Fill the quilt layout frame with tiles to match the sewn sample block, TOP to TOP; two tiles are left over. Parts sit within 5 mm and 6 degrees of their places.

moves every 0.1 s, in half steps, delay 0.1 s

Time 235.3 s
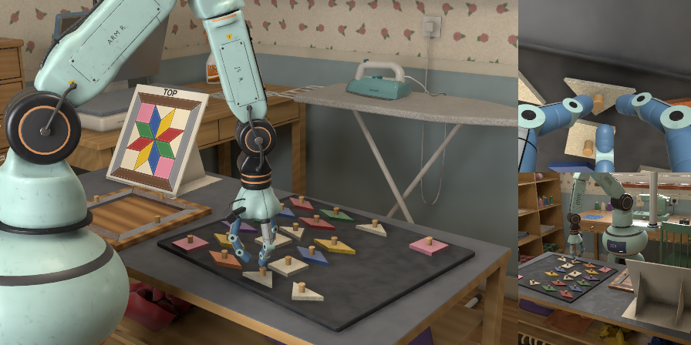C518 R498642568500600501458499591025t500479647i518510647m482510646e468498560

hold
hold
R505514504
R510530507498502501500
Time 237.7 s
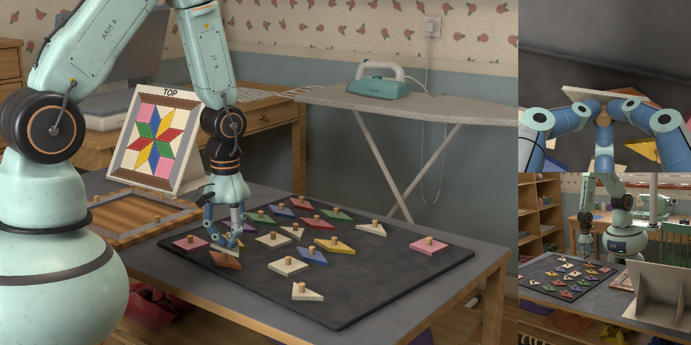C518 R480638584501600499458501591008t500488646i509505646m489506646e457493569

R401496575
R398498578
R399498579502498503500
R400500576
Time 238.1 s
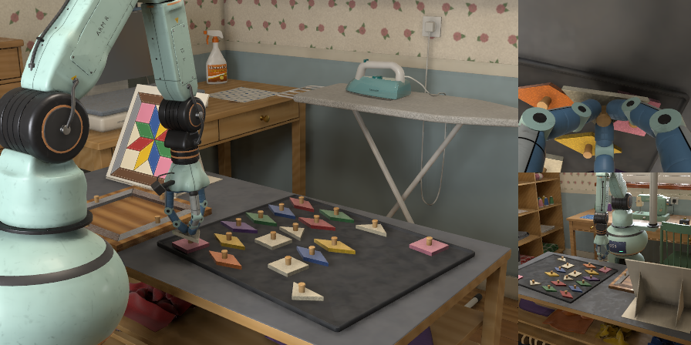C518 R455637603501600499457501590008t500488646i509505646m489506646e440491582

R400502576
R398504578501498502500
R398506578
R398508578501498502500
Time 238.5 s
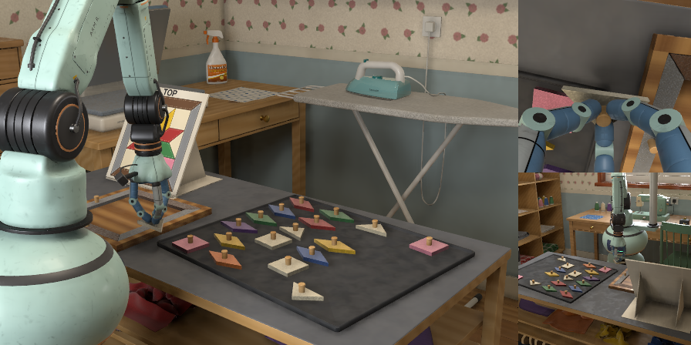C518 R436638618501600499456501590008t500488646i509505646m489506646e430492589

R400508576
R398510578502498503500
R401510575
R413510567500498503500
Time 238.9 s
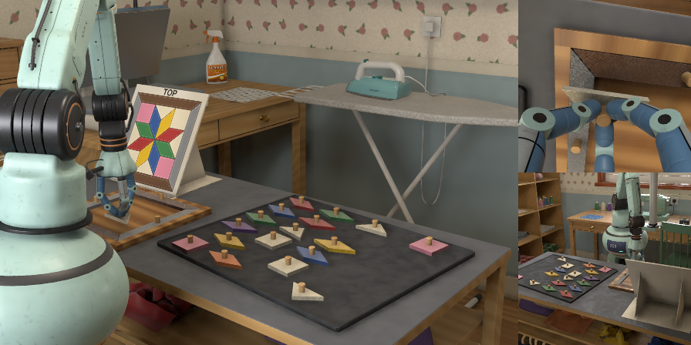C518 R414639634501600500455501589008t500488646i509505646m489506646e416496598

R427508559
R445506544
R465504527
R483502514
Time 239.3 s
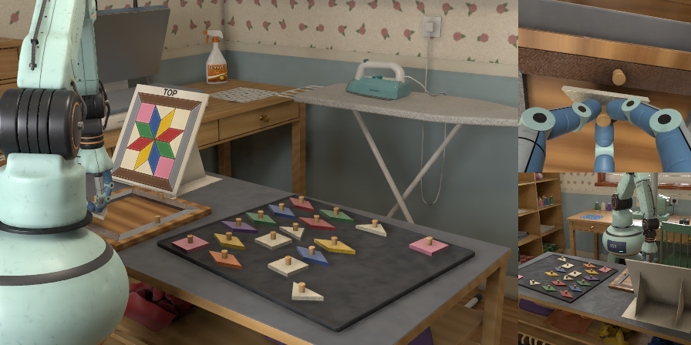C518 R399641645501600499454501589008t500488646i509505646m489506646e407501603

hold
hold
hold
R504502502502498499500
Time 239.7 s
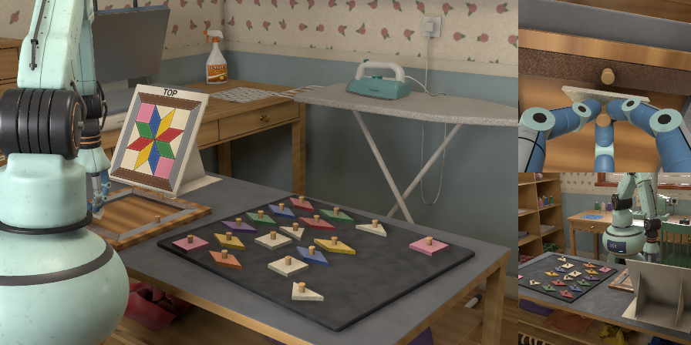C518 R398641646500600499454501589008t500488646i509505646m489506646e406502604

R506506505500498497500
R505512507
R502516503
R500520500
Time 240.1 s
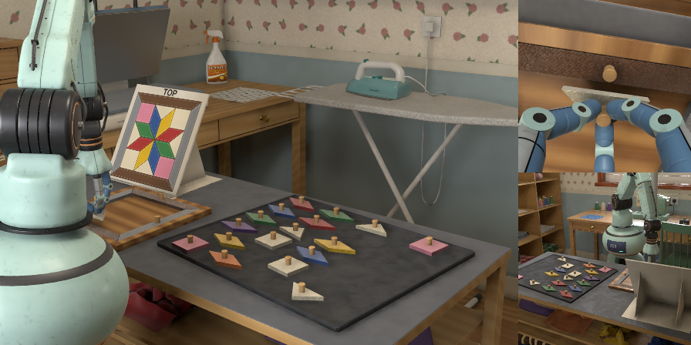C518 R399643647502600500453501588008t500488646i509505646m489506646e406504606

R499520498
R500518500
R500516500
R499512498
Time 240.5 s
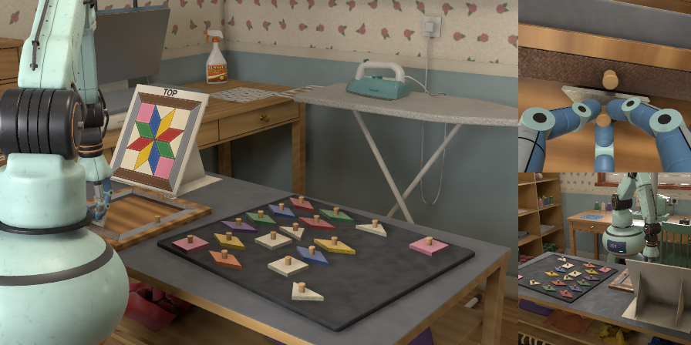C518 R399647647502600500453501588008t500488646i509505646m489506646e405506608

R499508498
R499506498
R499504498
hold
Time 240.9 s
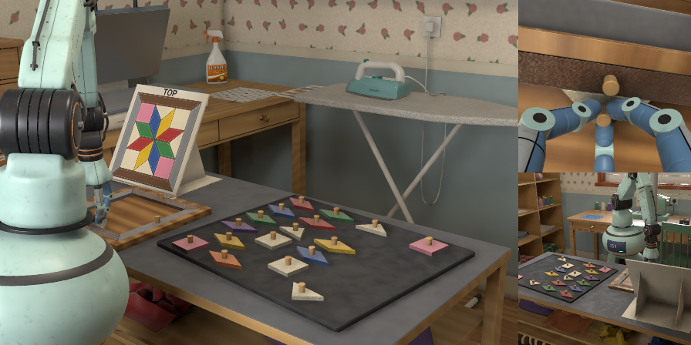C518 R398649647502600500453501588008t500488646i509505646m489506646e405508609

hold
R498500501
Rt500504498i495498497m506497497
R498500501t500501499i498499499m502499499
R500498500t500499500i501500500m499501500
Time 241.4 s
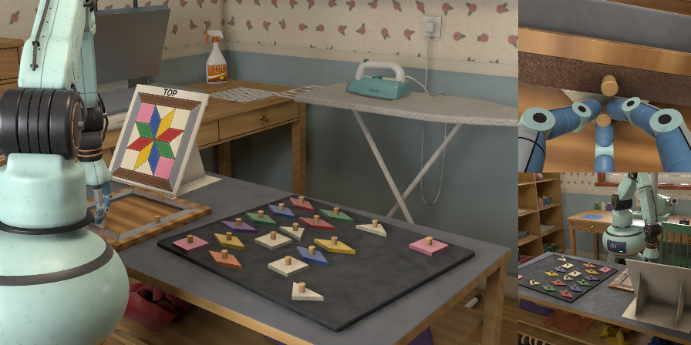C518 R398649647502600500453501588008t500488646i510505646m489506646e405508609

R500496500t500497500i503501500m497502500
R500494500t500495500i504503500m496502500
R500486500t500493500i507505500m494503500
R502478499i505504501m496502501
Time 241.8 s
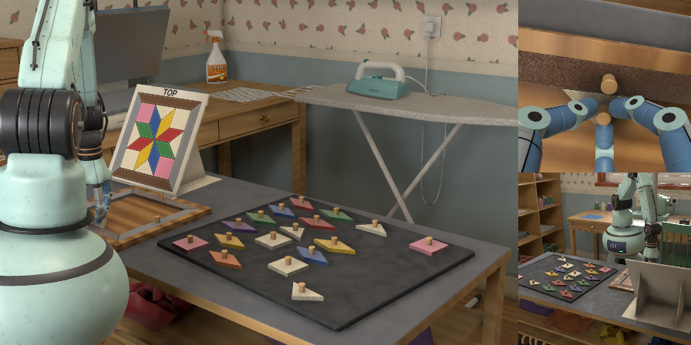C518 R398648647502600500453501588016t500483646i513507646m486508646e405507608

R514468488500506500500t500498501i504502501
R532464472500514500500
R561472451500524500500
R586484431500534500500
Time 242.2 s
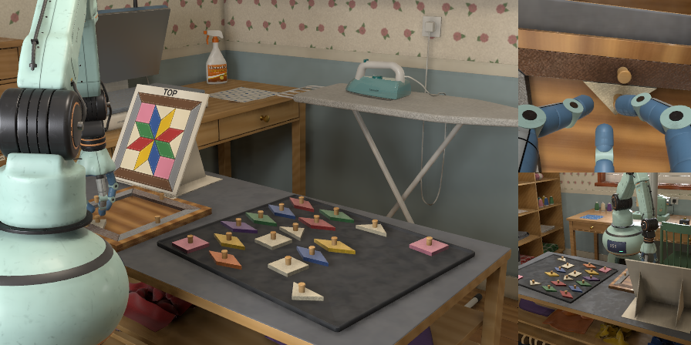C518 R405640641502600500462501593024t500480647i517510647m482510647e410500602

R595492423500540500500
R595494423498540501500t500499500
R595494423497540500500
R595494423499540498500
